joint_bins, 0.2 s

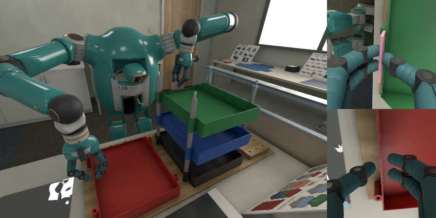R joints 83 55 -72 82 88 -79 -53, 545 -206 100, -1 6 -100, -13 99 7, 16, tips 0 -17 145, 12 16 147, -12 16 146. L joints 116 88 -85 138 -62 78 78, 292 199 277, -11 -11 -99, 99 12 -12, 0, tips 0 7 145, 12 -7 146, -12 -8 146. Torso joints 460. Base. Camera 947 -125 516, -83 32 -46, 35 94 2

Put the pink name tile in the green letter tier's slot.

128 128 128 128 128 128 128 32 128 128 128 128 128 128 128 128 128 130 119 127 127 125 133 137 0 128 128 128 128 128 128 128 128 128 128 128 128 128
